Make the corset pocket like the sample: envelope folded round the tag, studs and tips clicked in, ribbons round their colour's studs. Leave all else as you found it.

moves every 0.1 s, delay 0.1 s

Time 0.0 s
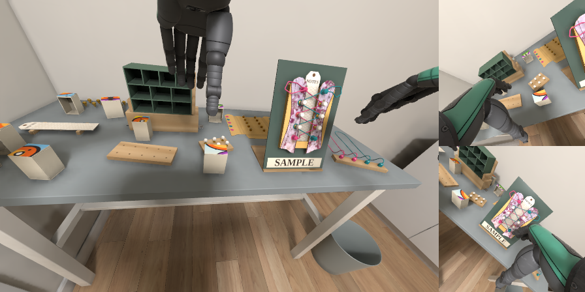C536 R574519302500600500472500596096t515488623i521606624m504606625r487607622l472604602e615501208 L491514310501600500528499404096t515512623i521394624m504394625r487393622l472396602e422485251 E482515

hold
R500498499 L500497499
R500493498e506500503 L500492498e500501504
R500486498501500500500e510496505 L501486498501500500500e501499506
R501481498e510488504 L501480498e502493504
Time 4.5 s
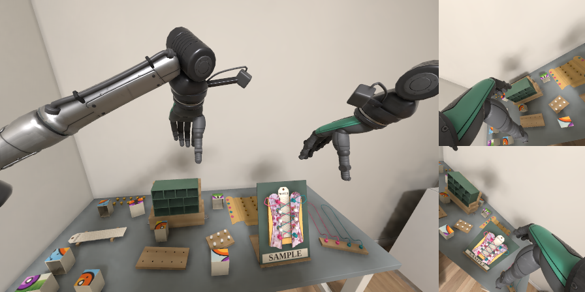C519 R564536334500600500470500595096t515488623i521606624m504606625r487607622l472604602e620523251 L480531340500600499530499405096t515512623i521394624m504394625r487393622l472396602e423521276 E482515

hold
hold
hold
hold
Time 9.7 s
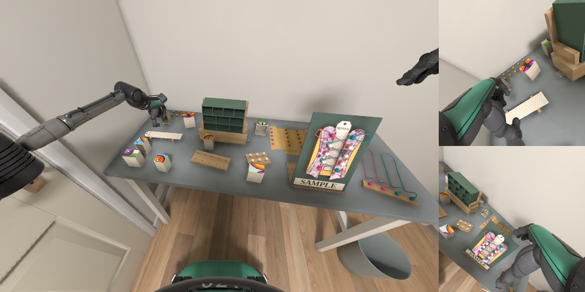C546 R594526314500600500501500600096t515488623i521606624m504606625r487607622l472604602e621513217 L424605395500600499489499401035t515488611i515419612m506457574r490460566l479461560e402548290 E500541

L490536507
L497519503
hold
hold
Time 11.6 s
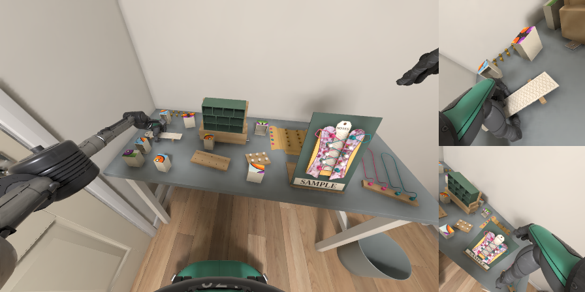C546 R594526314500600500501500600096t515488623i521606624m504606625r487607622l472604602e621513217 L419630398500600500488500401035t515488611i515419612m506457574r490460566l479461560e417557294 E500541

L500499500
hold
hold
hold
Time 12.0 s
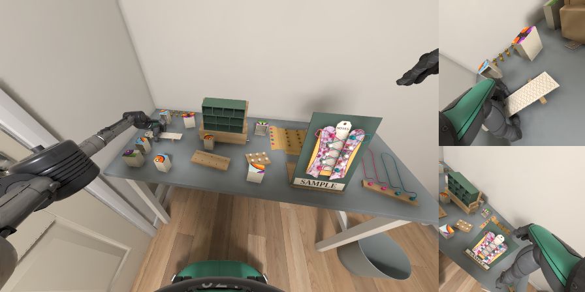C546 R594526314500600500501500600096t515488623i521606624m504606625r487607622l472604602e621513217 L419630398500600500488500401035t515488611i515419612m506457574r490460566l479461560e417556294 E500541

hold
L499500500
hold
hold
L500499500
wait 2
L500501500
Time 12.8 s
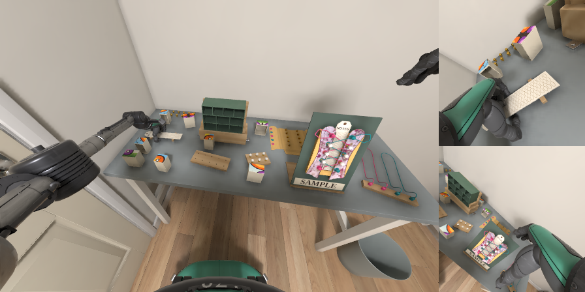C546 R594526314500600500501500600096t515488623i521606624m504606625r487607622l472604602e621513217 L419630398500600500488500401035t515488611i515419612m506457574r490460566l479461560e417556294 E500541

L500502500
hold
hold
L500498500t501497496i501503496
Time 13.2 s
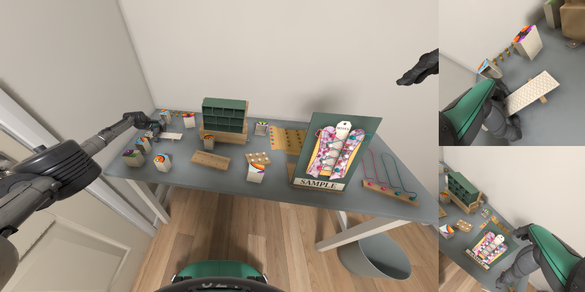C546 R593526314500600500501500600096t515488623i521606624m504606625r487607622l472604602e621513217 L418630398500600500488500401035t515488611i515419612m506457574r490460566l479461560e418557295 E500541

L500496500t501495496i501505496
L499496500
Lt501496498i501504499
L500499500t501495499i501505500
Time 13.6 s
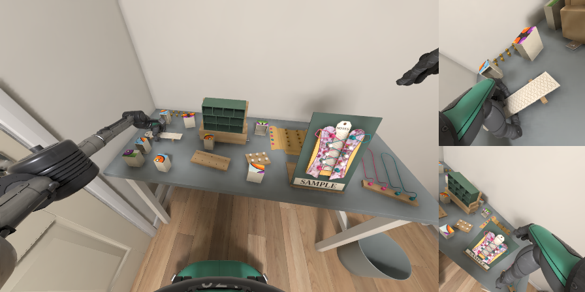C546 R594526314500600500501500600096t515488623i521606624m504606625r487607622l472604602e621513217 L418629398500600500488500401027t516482607i516424608m506457574r490460566l479461560e417556294 E500541

Lt501495500i501505500
Li500505500
Lt500500499i500502499r500500499
L500498500t499498499i500503498m500500497r500500498l500500498
L500492499t500497499r500500497
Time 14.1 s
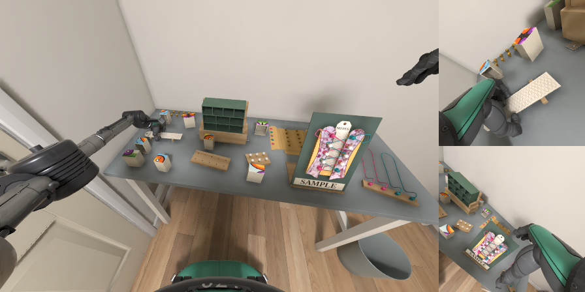C546 R593526314500600500501500600096t515488623i521606624m504606625r487607622l472604602e621513217 L419629398500600500488500401024t517480606i517428608m506457574r490460566l479461560e416556294 E500541

L502472497t500496499i500503499m500500497r500500497l501500497e473487493
L507453493t501495499i501505499m500500497r500500497
L517450482t500495499i501506499m500500497r500500497l501499498
L527458471t500494498i501507498m500500497r500500497l500500498
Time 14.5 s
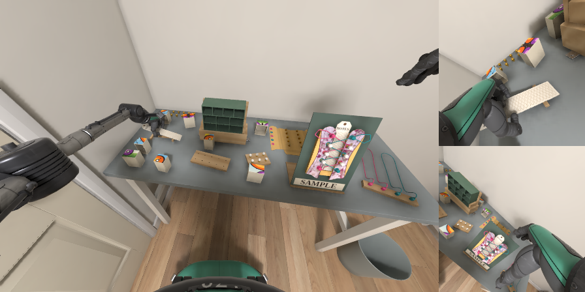C546 R594526314499600500501500600096t515488623i521606624m504606625r487607622l472604602e621513217 L421616396500600500488500401023t517480607i517428608m506456570r490460562l479461556e402550290 E500541

L534467465
L538474462t500493498i501508498m500500497r500499497l500500498
L541479460
L542482459m500500497r500499498l500499498
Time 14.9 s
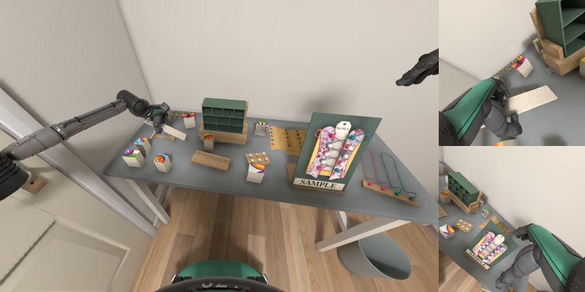C546 R594526314499600500501500600096t515488623i521606624m504606625r487607622l472604602e621513217 L435603381500600501488501401023t517480607i517428608m506456566r490460559l479460554e391546282 E500541

L541481460e491493493
L539480462m500499498r499499498l500499498
L531483470
L521490479
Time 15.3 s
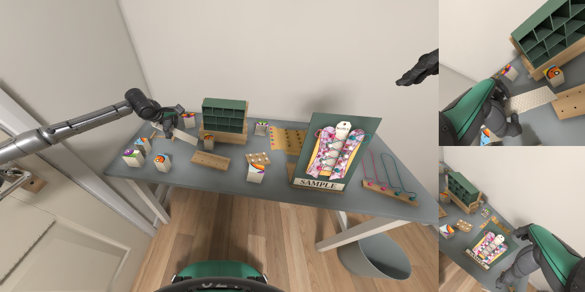C546 R594526314500600500501500600096t515488623i521606624m504606625r487607622l472604602e621513217 L452595365500600501488501401023t517480607i517428608m506456564r490459557l478459552e388544280 E500541

L511495489r500498499l500499499
hold
hold
hold
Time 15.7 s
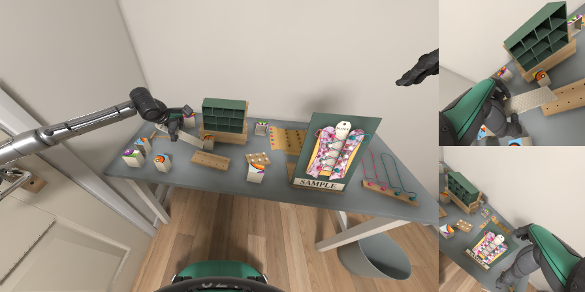C546 R593526314500600500501500600096t515488623i521606624m504606625r487607622l472604602e621513217 L456593361500600500488500401023t517480607i517428608m506455563r490457555l478458550e388544280 E500541

L500499500500501500500
B500496501
L500500500 B500490502
B500482503
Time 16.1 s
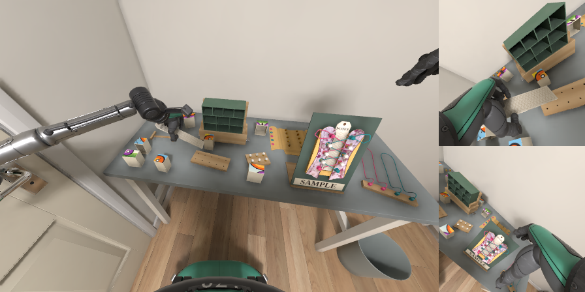C546 R594526314500600500501500600096t515488623i521606624m504606625r487607622l472604602e623513217 L456593361500600500487500401023t517480607i517428608m506455563r490457555l478458550e390544280 E500541

B500475504
B499468506
B499462507
B499457508
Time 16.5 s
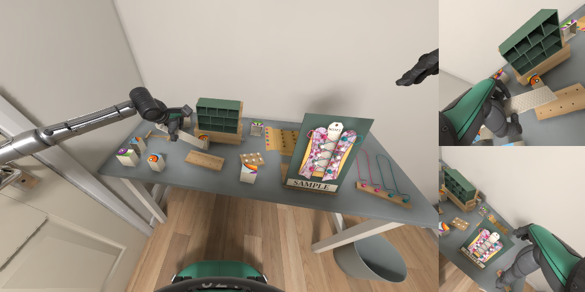C546 R594526314500600500501500600096t515488623i521606624m504606625r487607622l472604602e624513217 L456593361500600500487500401023t517480607i517428608m506455563r490457555l478458550e391544280 E500541

B500452509
B499449510
B499446510
B499444510
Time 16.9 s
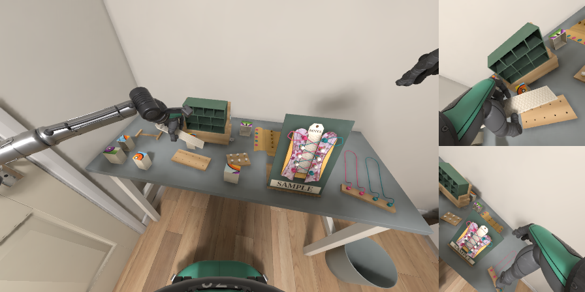C546 R594526314500600500501500600096t515488623i521606624m504606625r487607622l472604602e624513217 L456593361500600500487500401023t517480607i517428608m506455563r490457555l478458550e391544279 E500541

B500443511
B500443511
B499444510
B499447510
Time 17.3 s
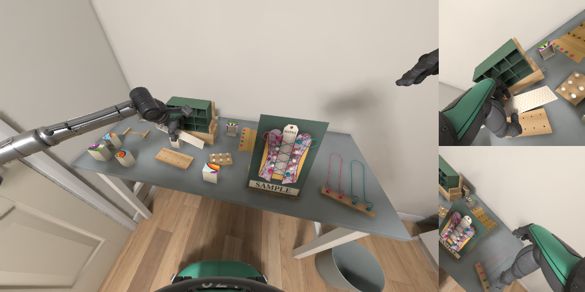C546 R593526314500600500501500600096t515488623i521606624m504606625r487607622l472604602e624513218 L456593361500600500487500401023t517480607i517428608m506455563r490457555l478458550e391544280 E500541

B499450510
B500454509
B499459507
B499465506
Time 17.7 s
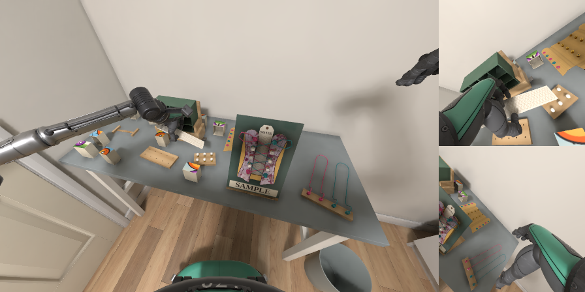C546 R593526314499600500501500600096t515488623i521606624m504606625r487607622l472604602e623513218 L456593361500600500487500401023t517480607i517428608m506455563r490457555l478458550e390544280 E500541

B499471506
B500477505
B500485503
B500492501
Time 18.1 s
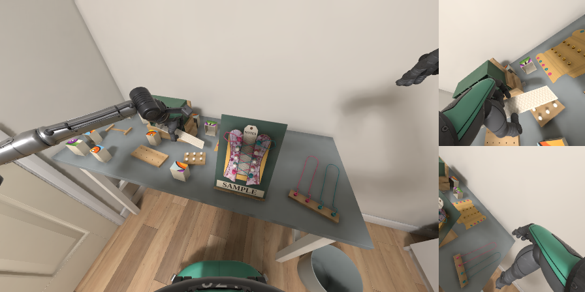C546 R593526314499600500501500600096t515488623i521606624m504606625r487607622l472604602e621513217 L456593361500600500487500401023t517480607i517428608m506455563r490457555l478458550e388544280 E500541

hold
hold
hold
hold
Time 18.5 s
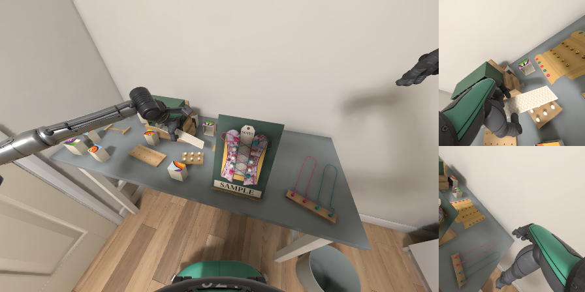C546 R594526314500600500501500600096t515488623i521606624m504606625r487607622l472604602e622513217 L456593361500600500487500401023t517480607i517428608m506455563r490457555l478458550e389544280 E500541

hold
R491502503500501500500t500503501i500497501m500497500r500497500l500498501
R481504507500502500500t500508501i500492501m500491500r500491500l500494503
R477506509500502500500t500512501i500489501m500488500r500488500l500492504
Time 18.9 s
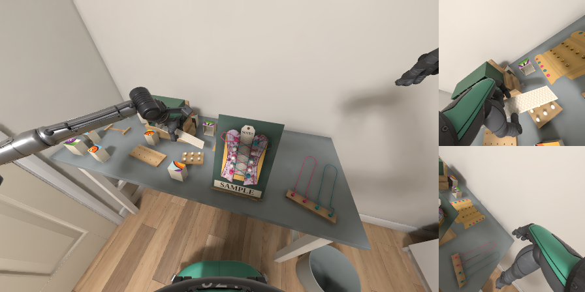C546 R591527315500600500502500600096t515490624i521604625m504604625r488604622l472603603e622514221 L456593361500600500487500401023t517480607i517428608m506455563r490457555l478458550e388544280 E500541

R478507508500502500500t500512500i500488500m500488500r500488500
R479507508500502500500t500511500i500489500m500488500r500488500l501495502
R481507507500502500500t500512500i500489500m500488500r500488500l501492503e503546549
R481507507500502501500t500512500i500489500m500488500r500489500l500488503e496550554
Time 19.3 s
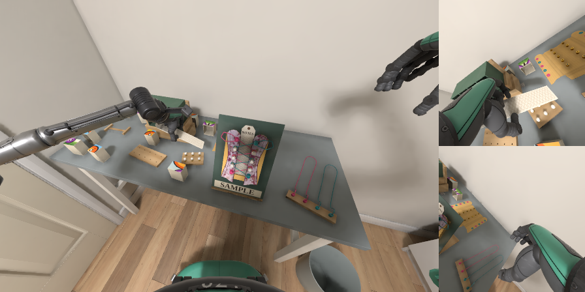C546 R582529318500600500505500600067t515505624i521588626m504588625r488588622l472594607e624526236 L456593361500600500487500401023t517480607i517428608m506455563r490457555l478458550e389544280 E500541

R471508511500503500500i500497500m500499500r500496500e488540557
R455511516499504499500t501524496i500489499m500495499r500497500l500493500e483521558
R445512519500505499500t500501500i500498500m500497500r500498500l500498500e480504554
R443513519500506499500t501510498i500491499m500493499l500498500e478492548
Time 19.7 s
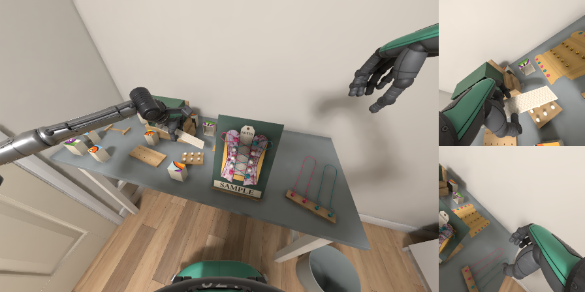C546 R567534324499600500510500599038t515525623i521576625m504580625r488580622l472582609e617536259 L456593361500600500487500401023t517480607i517428608m506455563r490457555l478458550e388544280 E500541

R444513519500506500500t500490501i500503500m500499500l500499500e476487544
R445513520500505500500e474485541
R446514520500505500500e470482539
R445513520501506500500e467478536
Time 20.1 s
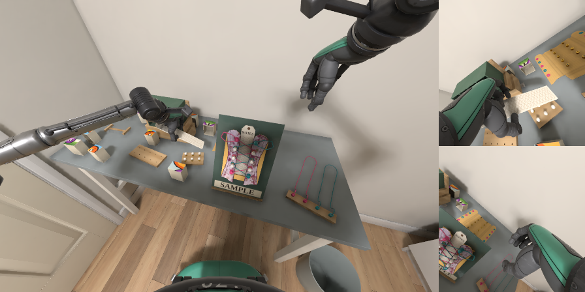C546 R544539332500600500519500598045t515517624i521578625m504577625r488579622l472581609e606530278 L456593361500600500487500401023t517480607i517428608m506455563r490457555l478458550e388544280 E500541

R448513518501505501500e466479531
R452512516500505501500e466483527
R465517512e473491519
R480526508501502500500
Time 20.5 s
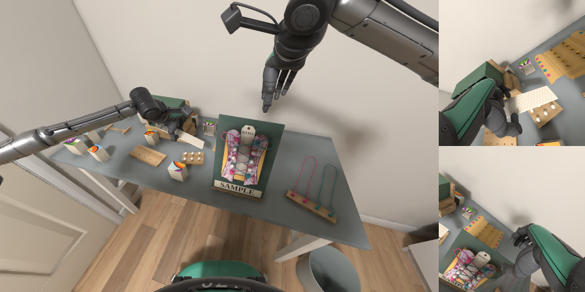C546 R523544340500600500527500596047t515516624i521578625m504578625r488579622l472581609e592522290 L456593361500600500487500401023t517480607i517428608m506455563r490457555l478458550e389544280 E500541

R492524503
R498512500500500501500
hold
hold
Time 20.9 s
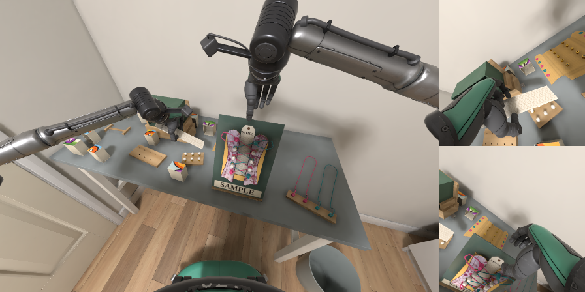C546 R519552342500600500528500596047t515516624i521578625m504578625r488579622l472581609e591525291 L456593361500600500487500401023t517480607i517428608m506455563r490457555l478458550e388544280 E500541

hold
hold
R503510499
R504519499
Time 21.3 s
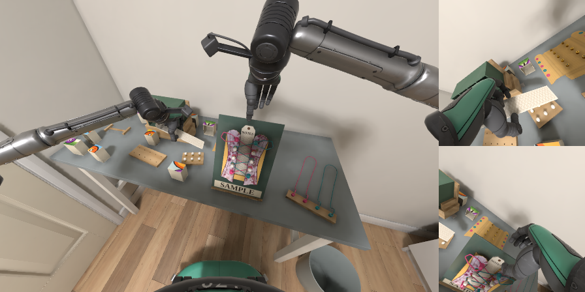C546 R519552342500600500527500596047t515516624i521578625m504578625r488579622l472581609e592526290 L456593361500600500487500401023t517480607i517428608m506455563r490457555l478458550e389544280 E500541

R503521498
R501519498
R500516498
R500514498
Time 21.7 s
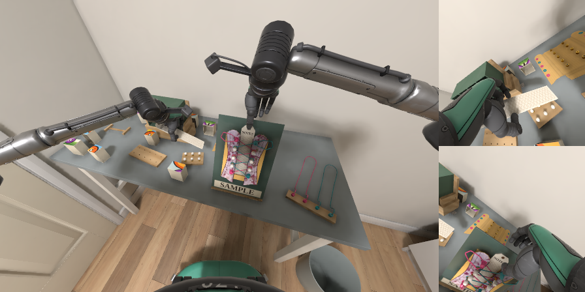C546 R520561341500600500527500596047t515516624i521578625m504578625r488579622l472581609e593530289 L456593361500600500487500401023t517480607i517428608m506455563r490457555l478458550e388544280 E500541

R500508498
hold
hold
hold
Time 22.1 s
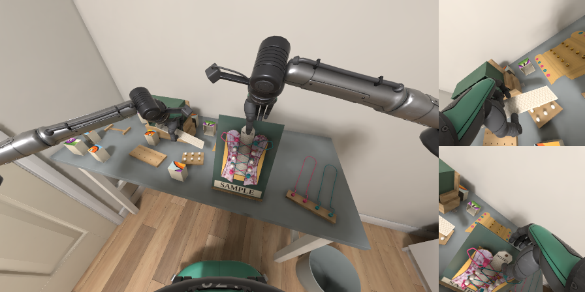C546 R520563341500600500527500596048t515515624i521578625m504578625r488579622l472581609e593530290 L456593361500600500487500401023t517480607i517428608m506455563r490457555l478458550e388544280 E500541

hold
hold
Rt499504501
hold
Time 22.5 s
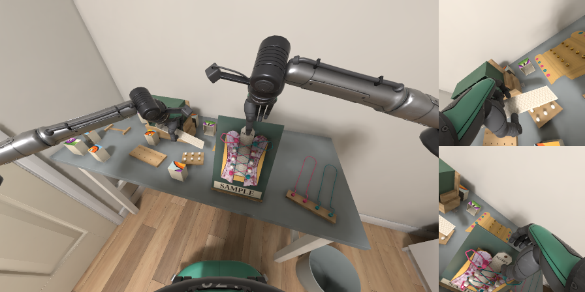C546 R520563341499600500527500596051t515512624i521578625m504578625r488579622l472581609e593530290 L456593361500600500487500401023t517480607i517428608m506455563r490457555l478458550e389544280 E500541

R501502501t500502500i500495500m500496500r500495500l500496500
R501501501
R501500501t500501499i500495500m500496500r500495500l500496500
Rt500501500i500495500m500496500r500495500l500496500
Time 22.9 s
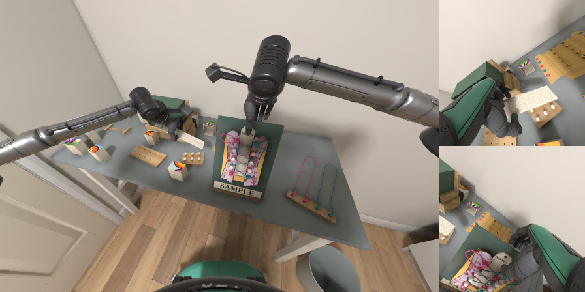C546 R520563341500600500527501596046t515512624i521573625m504574625r488574622l472577609e593530289 L456593361500600500487500401023t517480607i517428608m506455563r490457555l478458550e389544280 E500541

Ri500496500m500496500r500495500l500496500
Ri500495500m500496500r500495500l500496500
Ri500496500m500496500r500495500l500495500
Ri500496500m500496500r500495500l500495500
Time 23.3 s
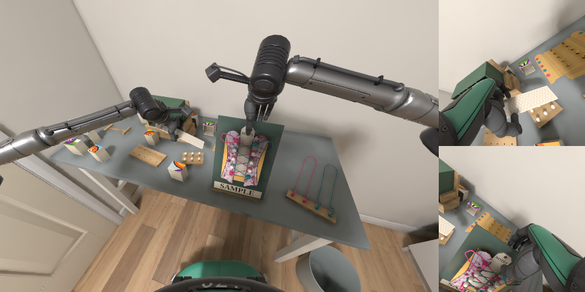C546 R520563341500600500527500596041t516512625i521567625m504569625r488568622l472571609e593530289 L456593361500600500487500401023t517480607i517428608m506455563r490457555l478458550e389544280 E500541

R500501500i500495500m500496500r500495500l500495500
Rm500496500r500495500l500494500
Ri500495500m500496500r500495500l500494500
Ri500495500m500496500r500494500l500494500
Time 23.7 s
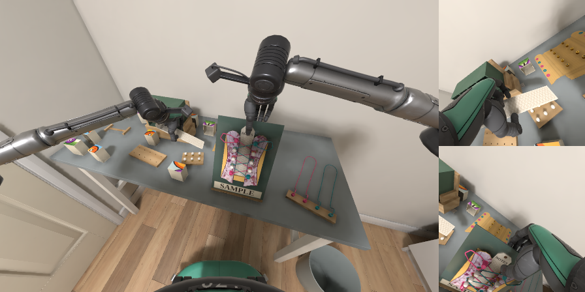C546 R520563341500600500528500596036t515512625i521562625m504563625r488561622l472564609e593530290 L456593361500600500487500401023t517480607i517428608m506455563r490457555l478458550e388544280 E500541

Ri500495500m500496500r500494500l501494500
Ri500495500m500496500r500494500l501494500 Lt499493498i502508496
Ri500495500m500496500r500494500l500494500
Ri500495500m500496500l500499500
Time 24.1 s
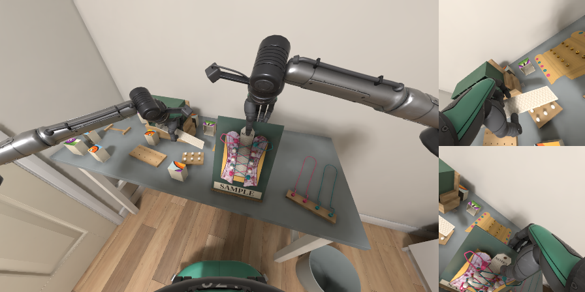C546 R520563341500600500527500596032t515510625i521556626m504558625r487554622l472557610e593530289 L456593361500600500487500401023t516480607i517428608m506455563r490457555l478458550e389544280 E500541

R500498499i500495500m500496500r500499499
R500495498m500496500
R500495498m500496501
Rt500510500i500498499m499500500l500499499
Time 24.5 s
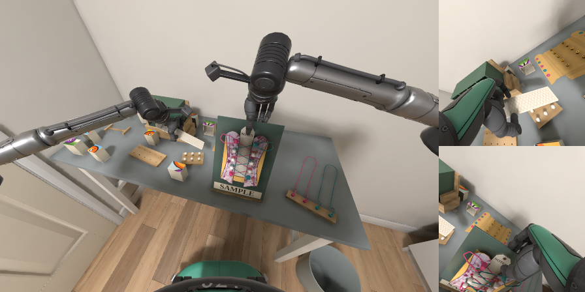C546 R520562340500600500527500596025t515512625i521551626m504553625r487553621l472557610e593530289 L456593361500600500487500401023t516480607i518428608m506455563r490457555l478458550e388544280 E500541

Rt500519498i499493498m500498499r500499500l500498499
Rt501526495i499488495m500496497r500498499
Rt502526493i499486494m501494497r501497499
Rt502517494
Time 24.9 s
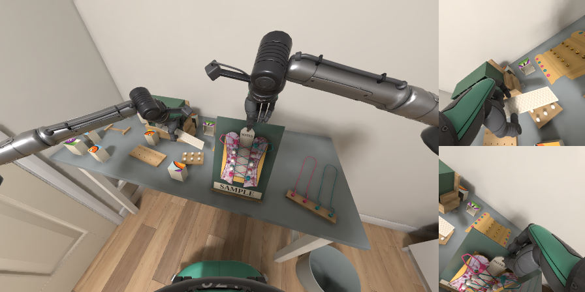C546 R520562340500600500528500596002t516530623i522545624m504549623r488551621l473556609e593530289 L456593361500600500487500401023t516480607i518428608m506455563r490457555l478458550e388544280 E500541

Rt502522493i498489495m500493499
R500500500
hold
Ri500488494
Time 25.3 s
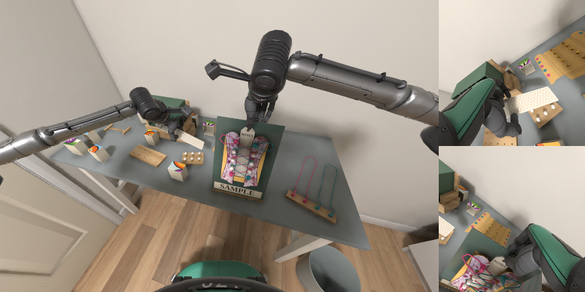C546 R520562340500600500528500596000t515531623i519546624m503546624r488550620l473556609e593530289 L456593361500600500487500401023t516480607i518428608m506455563r490457555l478458550e389544280 E500541

R500501499 Lt501493498i500508498
Ri500487494m501495497
hold
hold
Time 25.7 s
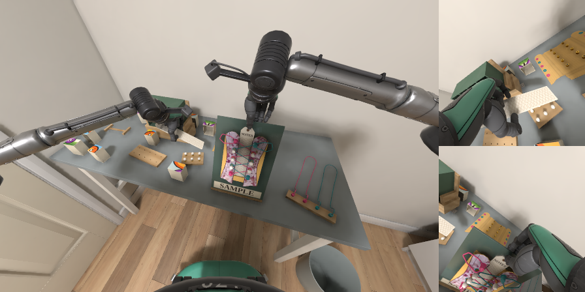C546 R520562340500600500528500596000t516532623i522546624m503546624r488550620l473556609e593530289 L456593361500600500487500401023t516480607i517428608m506455563r490457555l478458550e388544280 E500541

R499498494
R497496488t502519493m502494496
R496494485e500494500
R496494484
